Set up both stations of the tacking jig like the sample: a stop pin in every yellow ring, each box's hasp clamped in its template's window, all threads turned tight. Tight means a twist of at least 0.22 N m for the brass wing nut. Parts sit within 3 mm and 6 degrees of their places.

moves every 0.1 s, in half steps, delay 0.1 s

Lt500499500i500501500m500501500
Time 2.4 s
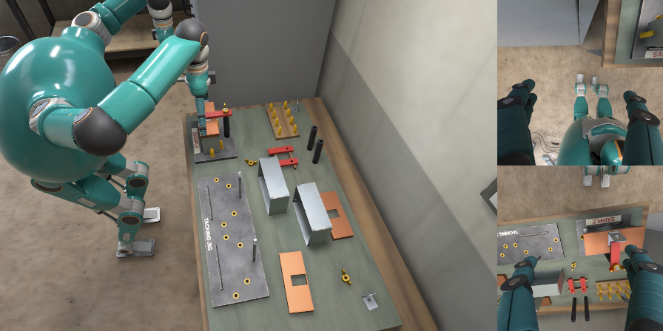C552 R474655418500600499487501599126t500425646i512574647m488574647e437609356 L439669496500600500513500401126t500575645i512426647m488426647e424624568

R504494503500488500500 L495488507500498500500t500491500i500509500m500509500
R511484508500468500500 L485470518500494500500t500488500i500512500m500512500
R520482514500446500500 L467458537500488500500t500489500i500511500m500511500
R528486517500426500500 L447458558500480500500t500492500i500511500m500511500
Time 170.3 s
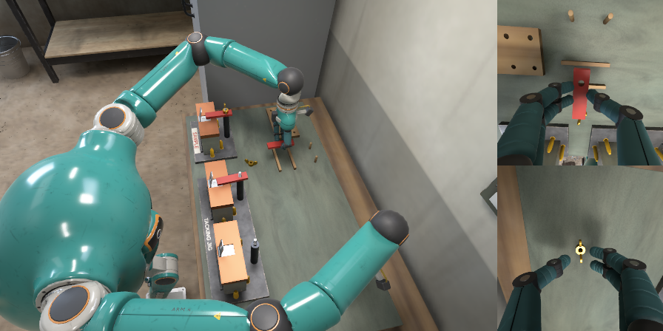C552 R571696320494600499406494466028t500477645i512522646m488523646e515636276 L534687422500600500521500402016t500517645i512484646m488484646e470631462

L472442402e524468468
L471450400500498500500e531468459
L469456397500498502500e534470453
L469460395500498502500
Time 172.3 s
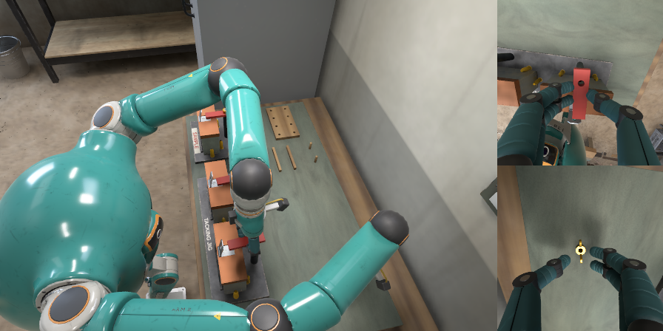C552 R571696320494600499406494466028t500477645i512522646m488523646e515636276 L509669330500600500529500404016t500517645i512484646m488484646e494613404

hold
L500500502498500502500
L499502504494500501500
L499502504
L500502502496500501500
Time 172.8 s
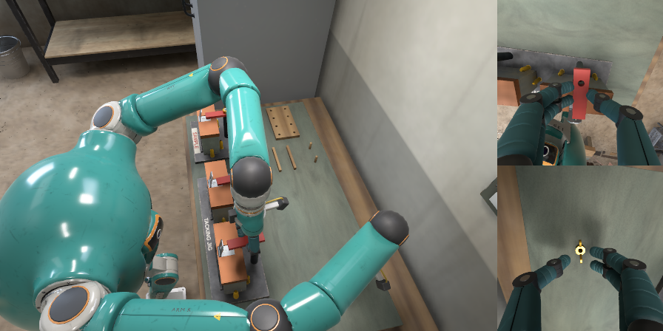C552 R571696320494600499406494466028t500477645i512522646m488523646e515636276 L508669330500600498529499404016t500517645i512484646m488484646e494613405

L500506500
L500510500
L500510500
L500510500
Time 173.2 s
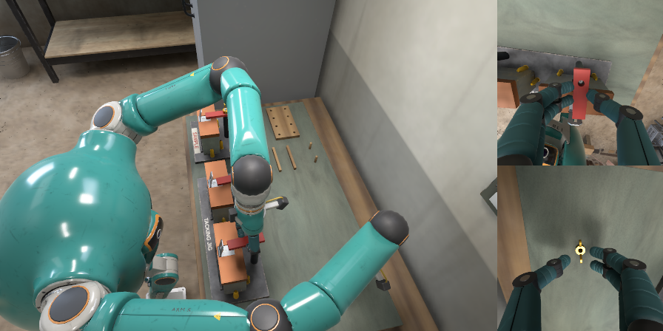C552 R571696320494600499406494466028t500477645i512522646m488523646e515636276 L508670330499600496529497404016t500517645i512484646m488484646e495614407

L500510500
L500512500
L500512500
L500510500
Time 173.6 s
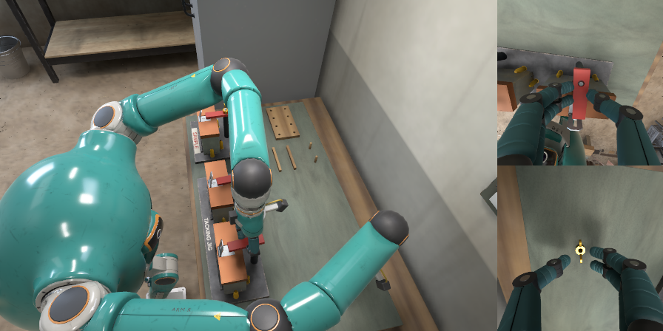C552 R571696320494600499406494466028t500477645i512522646m488523646e515636276 L508673331499600497529497404016t500517645i512484646m488484646e496616407

L500510500
L500510500
L500512500
L500510500
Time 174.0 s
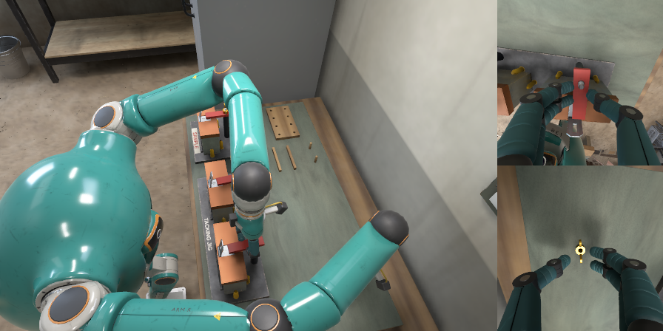C552 R571696320494600499406494466028t500477645i512522646m488523646e515636276 L509676331499600497529497404016t500517645i512484646m488484646e496617407

L500506500
hold
hold
R500518498 L500504500t500490496i500509497m500508497
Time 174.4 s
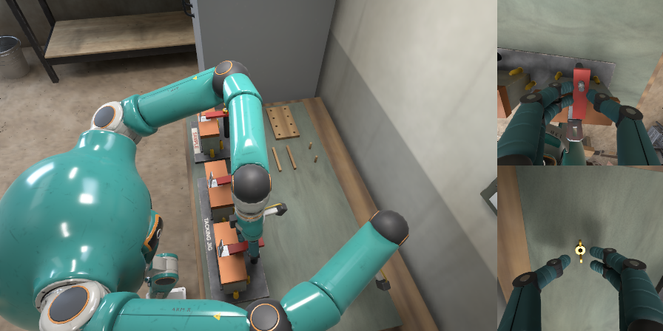C552 R571696320494600499406494466028t500477645i512522646m488523646e515636276 L508677331499600497528497404016t500517645i512484646m488484646e496617407

R503536496t500504500i500496500m500497500 Lt500499500i500501500m500501500
R503538496i500495500m500496500 Lt500501500i500499500m500498500
R500530498t500504500 L500502500t500502500i500497500m500497500
R500516500t500504500i500495500m500496500 L500498500t500503500i500496500m500496500
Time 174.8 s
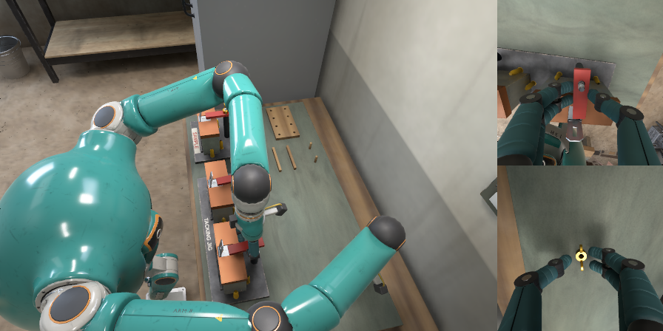C552 R571702320494600499406494466022t500480645i512519646m488520646e516639276 L509677331499600497529497404020t500520645i512483647m488482647e496617407

Rt500504500i500495500m500496500 L498490500t500504500i500494500m500495500
R500502500t500504500i500495500m500496500 L500470500t500504500i500496500
Rt500504500i500495500m500496500 L501452504500496500500t500502500
Rt500504500i500495500m500496500 L500448524502480500500
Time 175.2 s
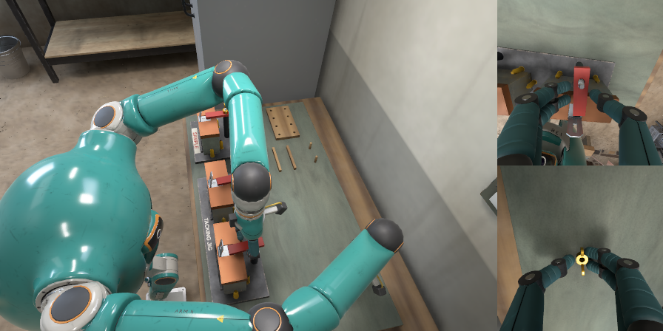C552 R572703320495600499406494466014t500484645i512514647m488516646e516640276 L508674330499600496529497404028t500523645i512478647m488478647e496616407

Rt500502500i500495500m500496500 L500454549502460500500
Rt500501500i500499500m500501500 L502464573504438501500
R500500500t500507498i500496498m500497499 L503474592504420501500e463468577
R500482500t500512495i500492496m500492497 L503484600504414503500e458472582
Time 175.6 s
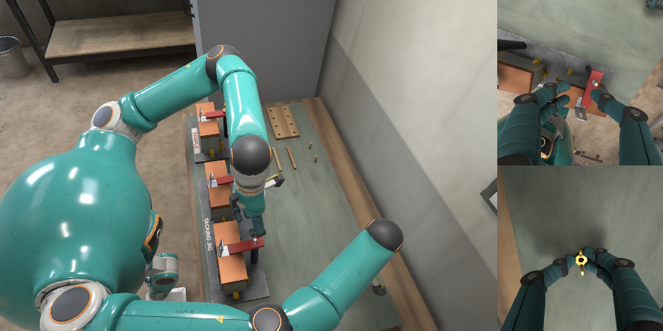C552 R572703320495600499406495466010t500485646i512511647m488514647e516640276 L509663343500600498561498421030t500524645i512477647m488477647e489608419

R496460501500498500500t500515493i500489495m500489496 L503490602504412503500
R479448505500484498500t500511495i500492496m500490496 L501498602504410503500
R457450505498466500500t500511496i500491497m500489496 L501504600504410503500
R432442509498446500500 L501510600501412504500
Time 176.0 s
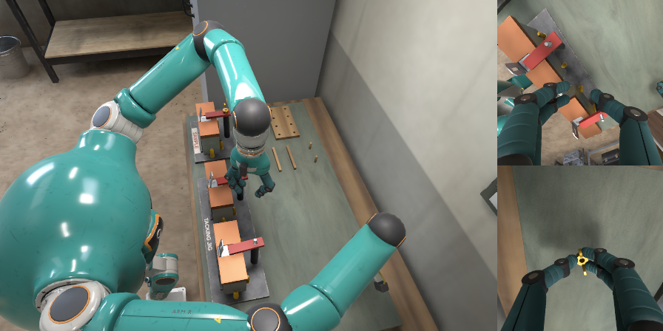C552 R570697320495600498408495461006t500488645i512509646m488514646e515636274 L509662362500600499595500467030t500524645i512477647m488477647e482606433

R412436513500432500500t500512495 L503516600501412504500e447506570
R400434513500424502500t500513494i500491496m500489496 L503524600501412504500e446508566
R396436515500418502500i500490496m500488496 L503530600502412502500
R396436515500416502500m500488495 L503540602502412502500
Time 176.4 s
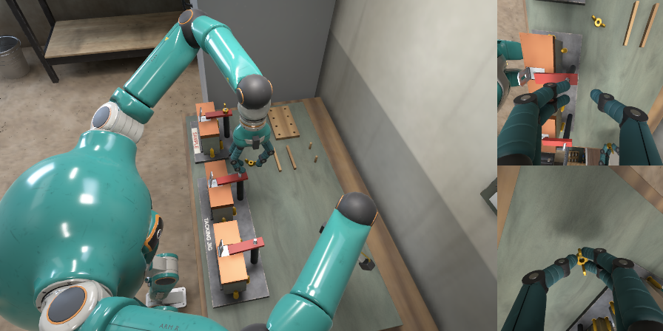C552 R549681323497600495442495419006t500488645i512509646m488513646e510625262 L509666387498600498591503541030t500524645i512477647m488477647e467609452

R394442514500416502500t500513494 L503554600499412504500
R392444516500416502500 L503566592500418502500
R392448516500416502500e484470489 L502578584500426502500
R400460513500422502500e487472496 L501584563500444502500e468530531
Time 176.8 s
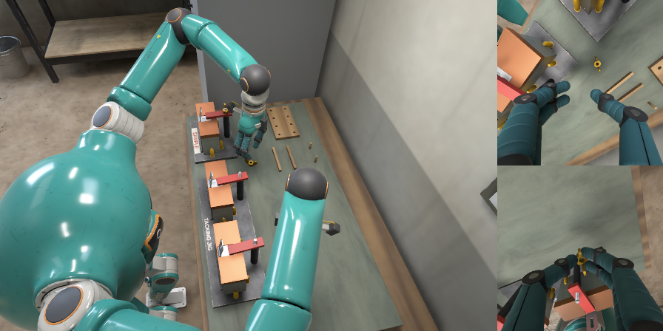C552 R529670326501600494494494400006t500488645i512509646m488513646e507620259 L510676406498600497555504583030t500524645i512477647m488477647e459615462

R415474512500432502500 L501584543500462500500e482524519
R444494509500454502500 L502566523500480500500e494516511
R471512505500476502500 L503546509500492500500
R487512502 L502522502
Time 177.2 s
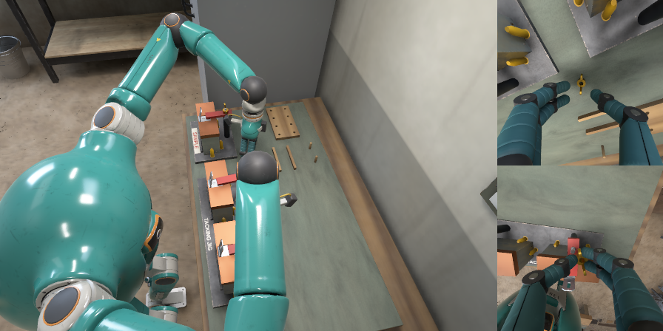C552 R512665328503600494541493409006t500488645i512509646m488513646e505616258 L510693416498600495527505596030t500524645i512477647m488477647e454620467

hold
R500500500500500500500
hold
hold
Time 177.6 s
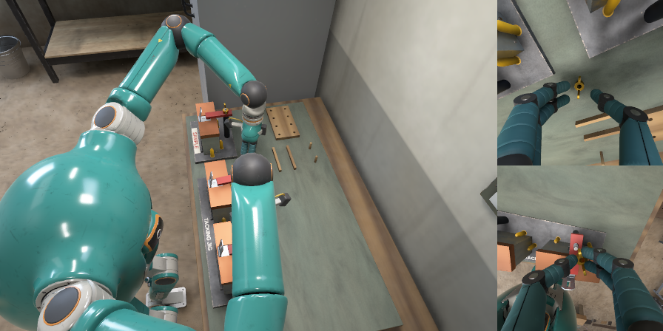C552 R510667328503600494545493411006t500488645i512509646m488513646e506617258 L510696417498600496526505596030t500524645i512477647m488477647e455621467

R503502505
R505504509498500502500
R504504511496500501500
R505504509496500501500
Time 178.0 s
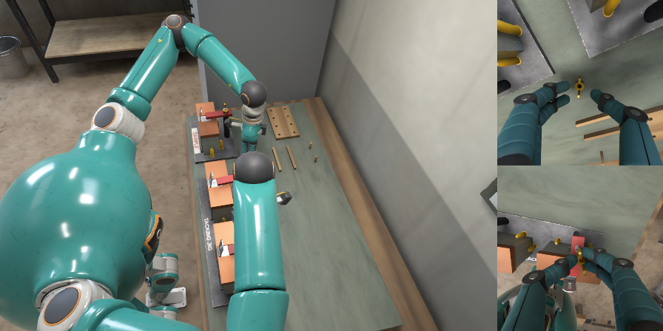C552 R511667330502600493545492411006t500488645i512509646m488513646e506617260 L510696417498600496526505596030t500524645i512477647m488477647e455621467

R505502509496500499500
R505502507
R503502505498500500500
R504502503
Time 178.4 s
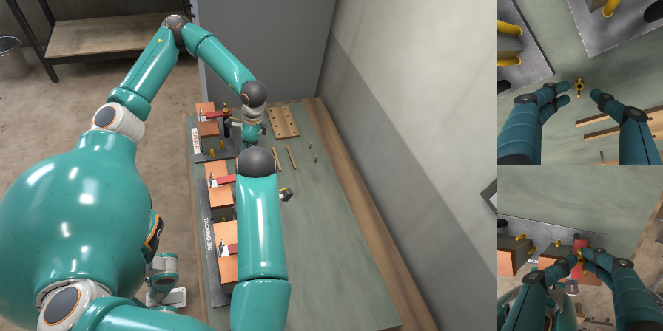C552 R512668331503600491545491411006t500488645i512509646m488513646e507617263 L510696417498600496526505596030t500524645i512477647m488477647e455621467

R502504502
R500508500
R500512500
R500512500
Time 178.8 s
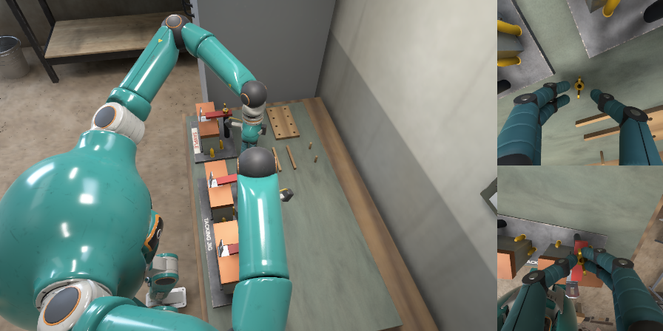C552 R512669331503599490545490411006t500488645i512509646m488513646e508617263 L510696417498600496526505596030t500524645i512477647m488477647e455621467

R500512500
R500510500
R500510500
R500508500
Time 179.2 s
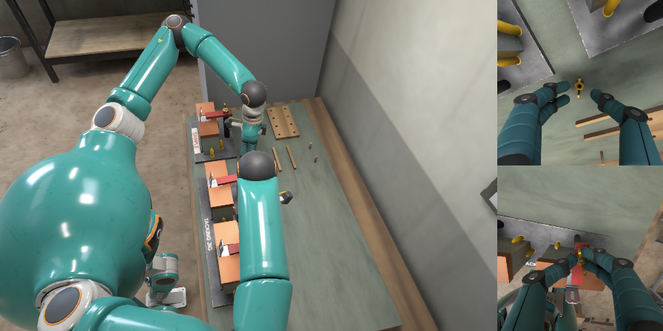C552 R512671331503600490545490411006t500488645i512508646m488513646e508619263 L510696417498600496526505596030t500524645i512477647m488477647e455621467

R500500500
hold
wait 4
R502500500500528500500
R504500499500558500500
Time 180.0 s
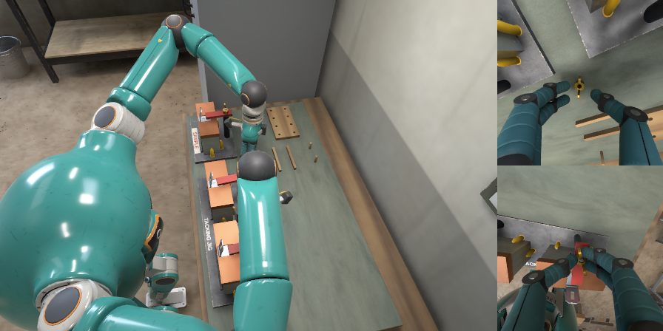C552 R512671331503600490545490411006t500488645i512509646m488513646e508619263 L510696417498600496526505596030t500524645i512477647m488477647e455621467

R504500499500582500500
R504500499500594500500
R504500499500592500500e491482494
R502500498500580500500t500510496i500494497m500490496
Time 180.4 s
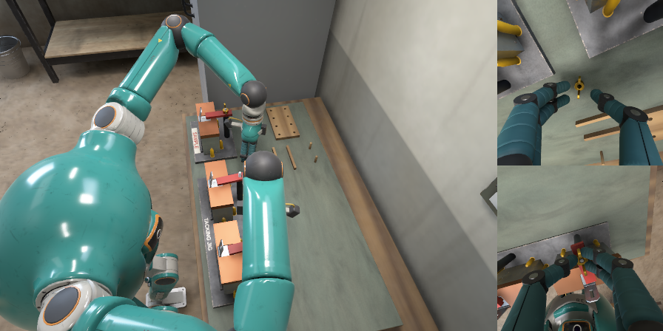C552 R512671331497600491491490401005t500488645i512508646m488513646e507617263 L510696417498600496526505596030t500524645i512477647m488477647e455621467

R500498498502546498500t500503499i500498499m500496499
R500494498505510497500t500499500i500501500m500501500
R501492496505492497500t500498500i500502500m500502500
R501492492505488497500t500497500i500503500m500503500
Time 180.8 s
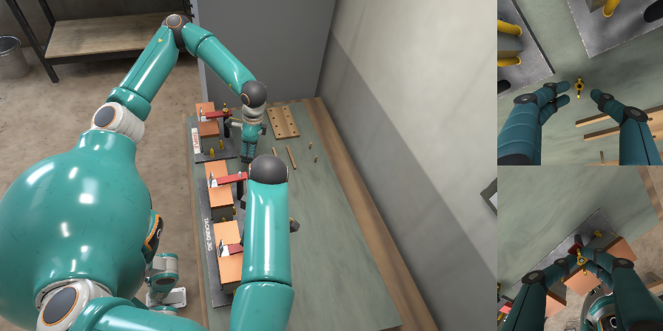C552 R513671331496600494457493410009t500486645i512509646m488515647e506615260 L510696417498600496526505596030t500524645i512477647m488477647e455621467

R502494490505488497500t500496500i500505500m500504500
R502496488507488497500t500487500i500515500m500512500
R505498483507488497500t500486500i500517500m500513500
R505500481505490497500m500509500
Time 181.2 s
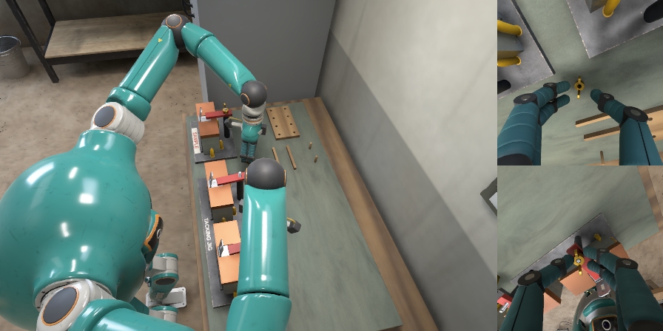C552 R513669329499600498466498406026t500477646i512518646m488522647e504616255 L510696417498600496526505596030t500524645i512477647m488477647e455621467

R502502486
Ri500503500
Rm500501500
hold
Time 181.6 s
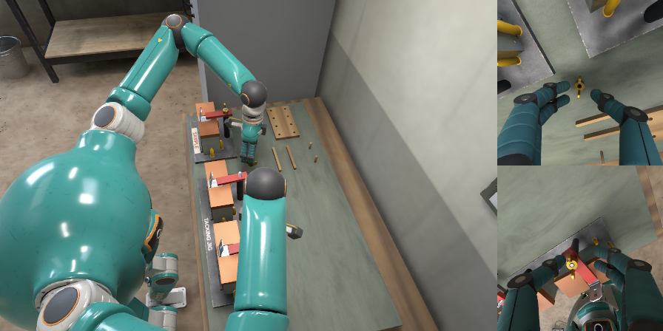C552 R514670326500600500469500405042t500470646i512528646m488528647e504616253 L510696417498600496526505596030t500524645i512477647m488477647e455621467

hold
R504498490
R508498479502500500500
R503500470
R494500466
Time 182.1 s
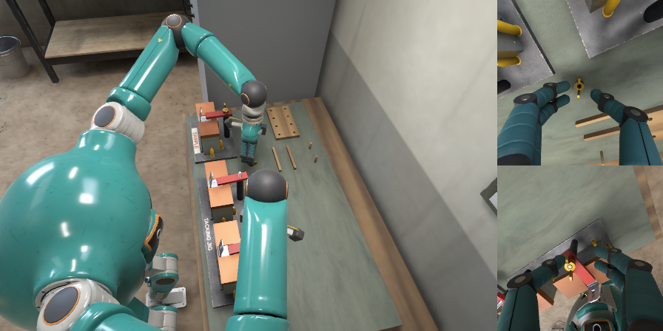C552 R514669324500600500469500405043t500469646i512529646m488529647e503617251 L510696417498600495526505596030t500524645i512477647m488477647e455621467

R480500472t500502500
R471500481t500503499
R465500494t500504499
R462500506t500505499
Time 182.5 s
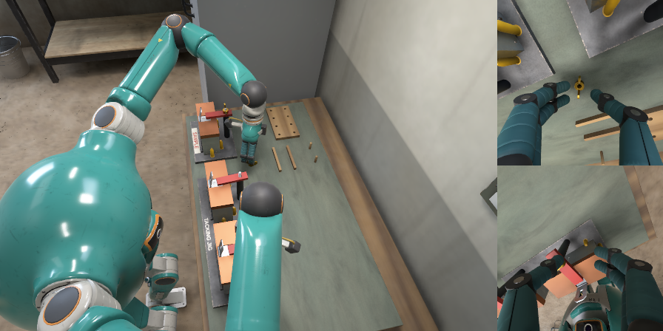C552 R510669318500600501468501405044t500467646i512529646m488529647e500617245 L510696417498600495526505596030t500524645i512477647m488477647e455621467

R468500519e501486516
R477500530t500502500
R490500537
R502500537t500498501
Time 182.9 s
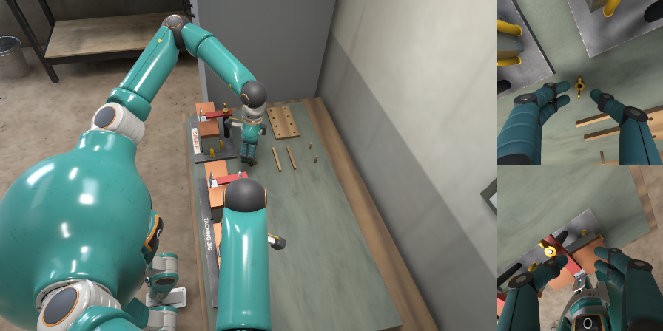C552 R504670323500600500468500405038t500474645i512529646m488529647e501615249 L510696417498600496526505596030t500524645i512477647m488477647e455621467

R517500531t500497501
R529502523t500495501
R535502510t500495501
R537502498t500494501
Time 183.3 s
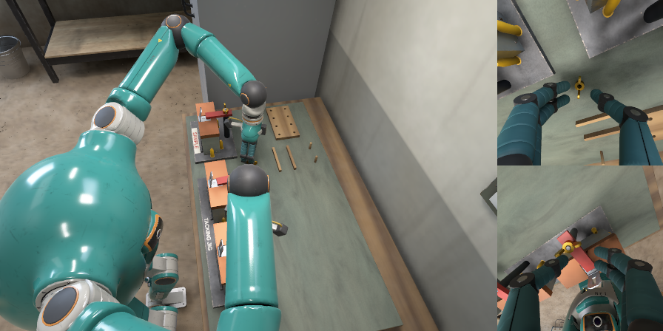C552 R507669328500600501469500405038t500474645i512529646m488529647e503615254 L510696417499600496526505596030t500524645i512477647m488477647e455621467

R533500483
R527500474
R516500468t500499500
R502500464
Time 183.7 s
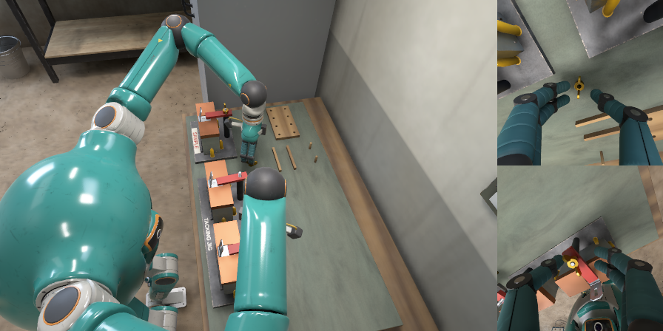C552 R514670325499600501469500405045t500467646i512529646m488529647e503617251 L510696417498600496526505596030t500524645i512477647m488477647e455621467

R487500467t500502500
R476500474t500503499
R468500484t500505499e487492484
R464500496t500506499e490488496
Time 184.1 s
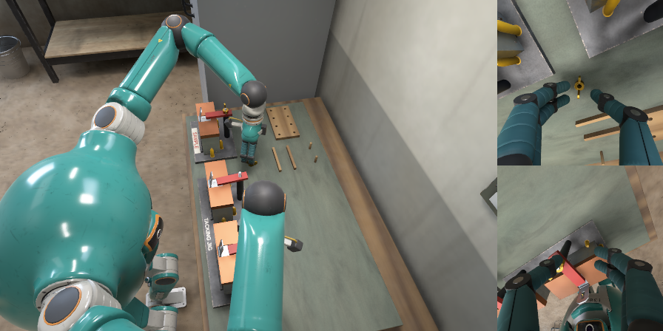C552 R512670319500600501469501405047t500465646i512529646m488529647e500617246 L510696417498600495526505596030t500524645i512477647m488477647e455621467

R464500510t500506499
R468500523t500505499
R478500533
R492500537
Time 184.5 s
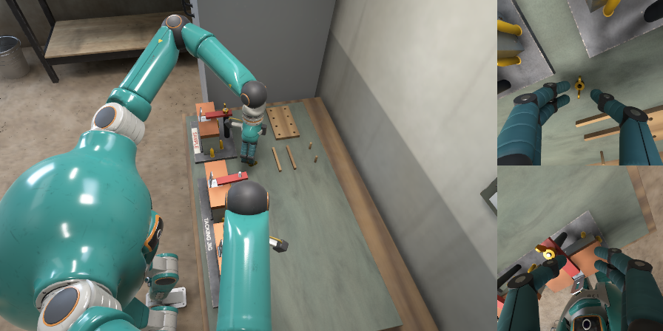C552 R505670320500600500468500405039t500472645i512529646m488529647e500615246 L510696417498600496526505596030t500524645i512477647m488477647e455621467

R508500536t500498501
R521500530t500496501
R529502519
R535502508t500494501
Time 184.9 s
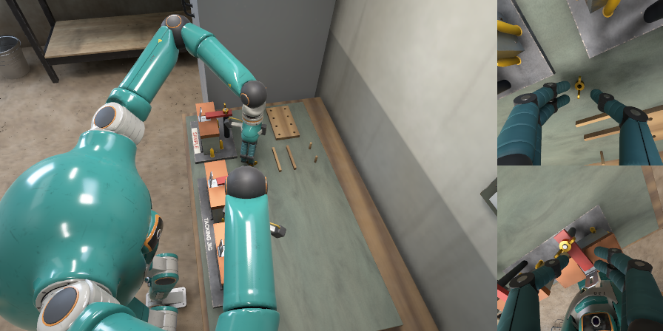C552 R507669328500600501469500405038t500474645i512529646m488529647e503615254 L510696417498600496526505596030t500524645i512477647m488477647e455621467

R536502494t500494501
R534502481t500495501
R523500471t500497501
R510500465
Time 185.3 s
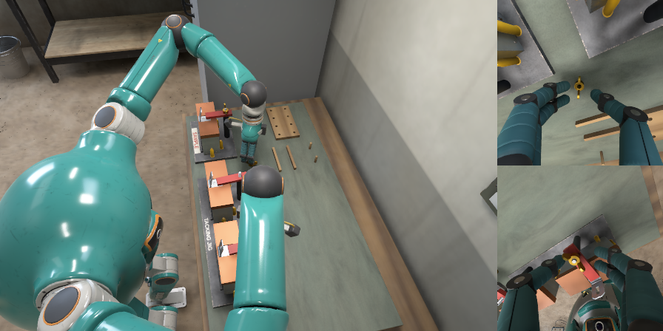C552 R513670327499600501469500405044t500468646i512529646m488529647e504617253 L510696417498600496526505596030t500524645i512477647m488477647e455621467

R496500465t500501500e483496471
R485500469t500503500
R473500477t500504499
R466500486t500505499
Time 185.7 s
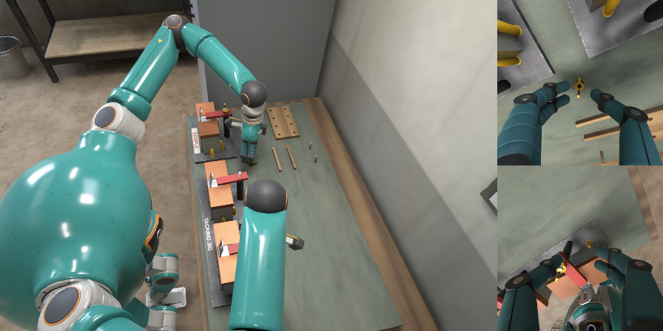C552 R513670320500600501469500405047t500465646i512529646m488529647e501617247 L510696417498600495526505596030t500524645i512477647m488477647e455621467

R464500500t500506499
R463500514t500506499
R471500527t500505499
R482500535t500502500
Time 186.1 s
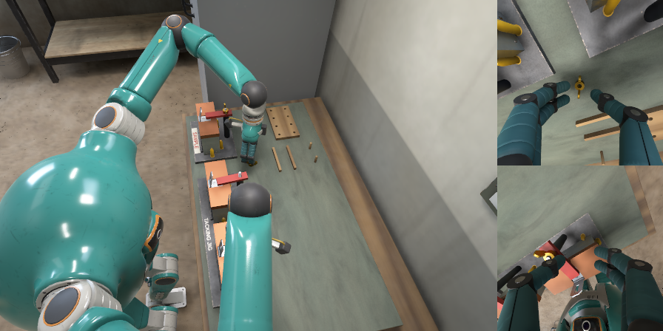C552 R506670319500600500468500405041t500471645i512529646m488529647e499616245 L510696417498600496526505596030t500524645i512477647m488477647e455621467

R498500538
R510500534t500497501
R524502526t500495501
R534502516t500494501
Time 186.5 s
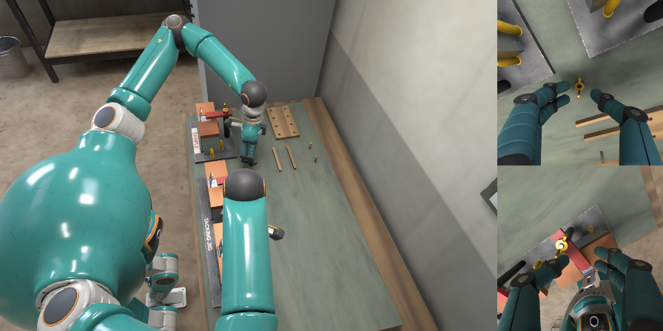C552 R505670326500600500469500405037t500475645i512529646m488529647e502615252 L510696417498600496526505596030t500524645i512477647m488477647e455621467

R536502502t500494501
R536500490t500494501e498500498
R530500479
R520500469
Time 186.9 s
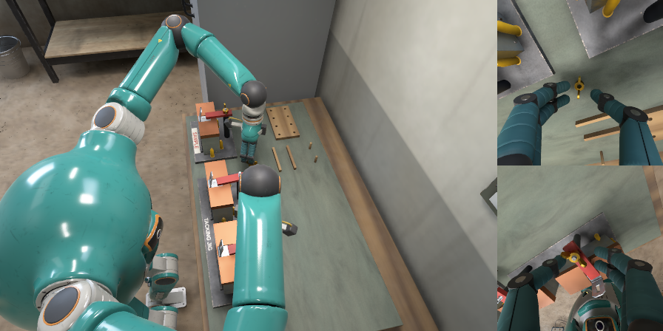C552 R512670328499600500469500405043t500469646i512529646m488529647e504616254 L510696417498600496526505596030t500524645i512477647m488477647e455621467

R506502465
R494500464t500502499
R481500470
R471500481t500504499
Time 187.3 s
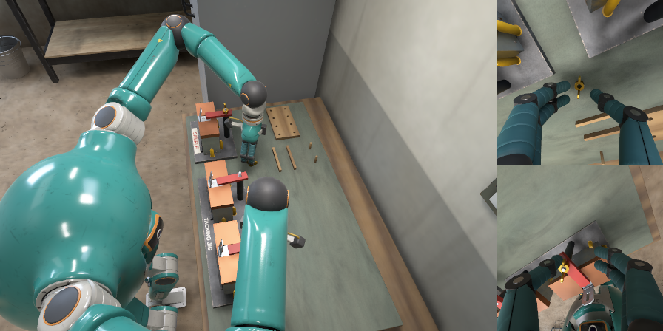C552 R514670321500600501469501405047t500465646i512529646m488529647e501617248 L510696417498600495526505596030t500524645i512477647m488477647e455621467

R465500494t500505499
R463500504t500506499
R467500517t500507499
R473500530t500504500
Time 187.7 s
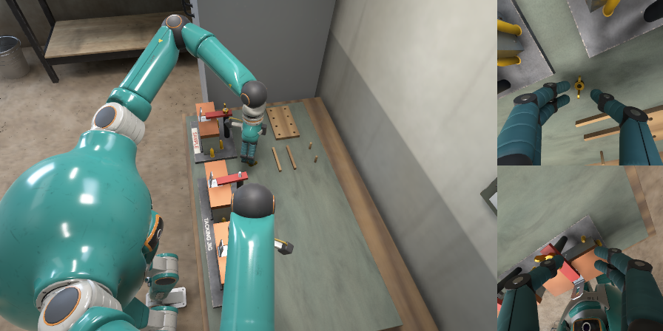C552 R508670319500600500468500405043t500469645i512529646m488529647e499616245 L510696417498600496526505596030t500524645i512477647m488477647e455621467

R488500536
R500500536t500499501
R515500531t500497501e511494528
R527500523t500495501
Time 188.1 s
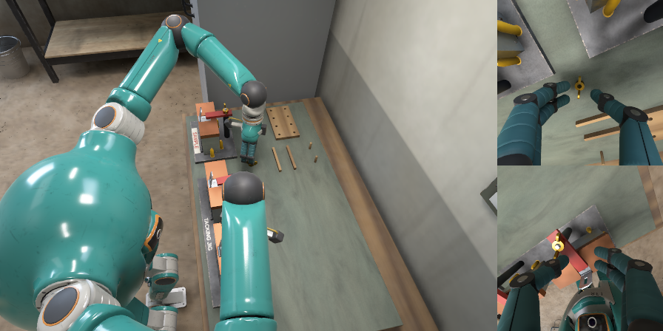C552 R505670326500600500469500405036t500475645i512529646m488529647e503615253 L510696417498600496526505596030t500524645i512477647m488477647e455621467

R537502508t500494501
R539502495t500502501i500496500m500496500
R527502495t500510501i500489500m500488500
R512502500t500502500i500489500m500488500
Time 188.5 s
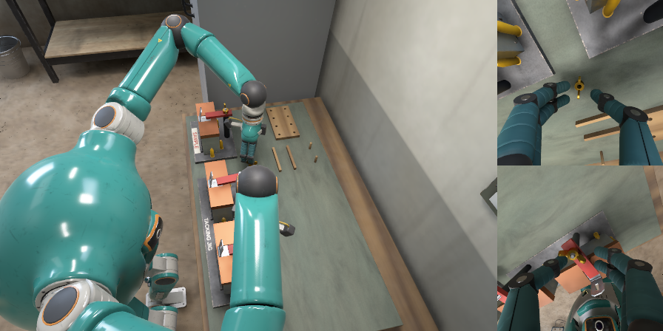C552 R512670328499600501469500405036t500473646i512527646m488527647e504616254 L510696417498600496526505596030t500524645i512477647m488477647e455621467

R505502505t500501499i500501500m500500499
R505502505t500504498i500501499m500501499
R503502509t500515496i500493498m500493498
R502502511t500518495i500488497m500488497
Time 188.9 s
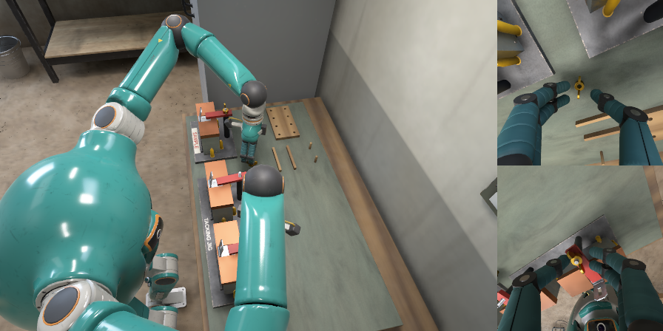C552 R513670329500600501469500405026t500479645i512522646m488521646e504616255 L510696417498600496526505596030t500524645i512477647m488477647e455621467

R501502506t500514495
Rt500512496i500493498m500493498
Ri500495499m500492498
hold
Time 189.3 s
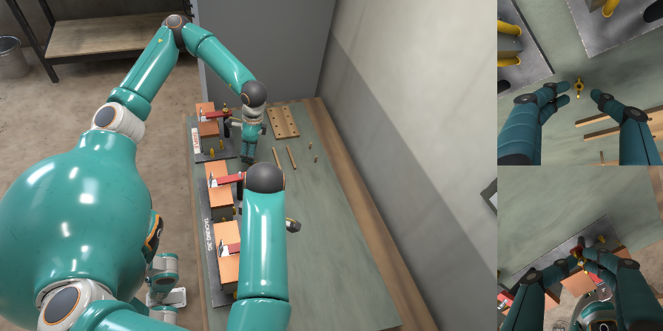C552 R513671330500600501469500405005t500489643i512510643m488512644e505616256 L510696417498600496526505596030t500524645i512477647m488477647e455621467

R498500498500502500500t500506498i500499500m500495499
R497500495498514500500t500504499i500502501m500497499
R497502493498532500500t500502500i500503502m500499500
R495502493498548500500t500501500i500504502m500500501
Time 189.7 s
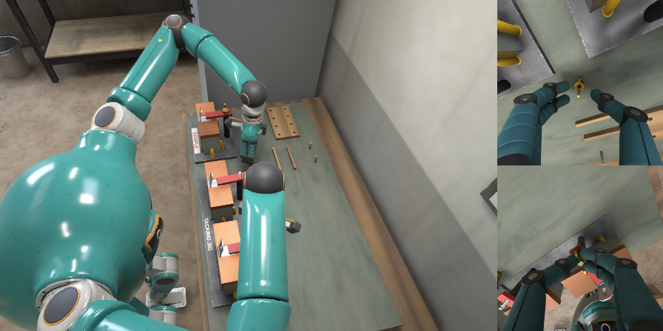C552 R513671330500600500465500406004t500489643i512508643m488512645e505616256 L510696417498600496526505596030t500524645i512477647m488477647e455621467

R495502493500560500500t500500501i500504502m500501501e489484492
R495502493500566502500i500504501m500501501
R495504493500566502500t500501500i500503501m500501500
R497504495500568500500t500501499m500501500
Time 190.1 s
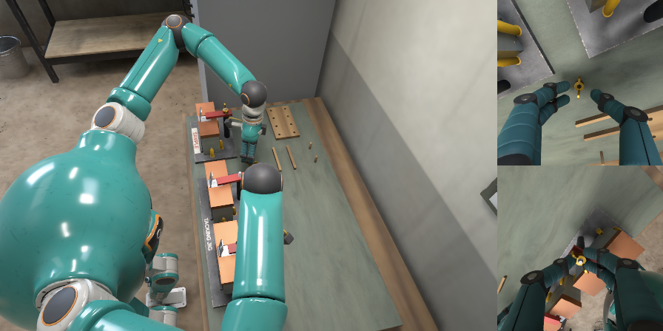C552 R513670329500600500426500432011t500485646i512513646m488514646e503613255 L510696417498600495526505596030t500524645i512477647m488477647e455621467

R495504495498568500500i500502501
R495504495500566500500
R495504495500566502500t500502500e490484498
R497502495500568502500m500499500
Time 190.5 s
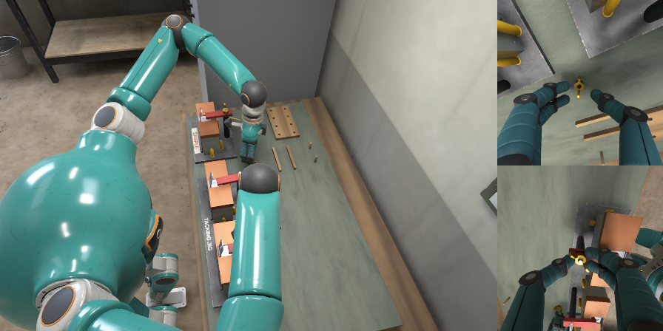C552 R512671329501600501403501474015t500484645i512515646m488516646e501610255 L510696417498600495526505596030t500524645i512477647m488477647e455621467

R497502495498568500500t500503499
R495504495500568500500
R494504497500564500500t500503499
R494504497500550502500
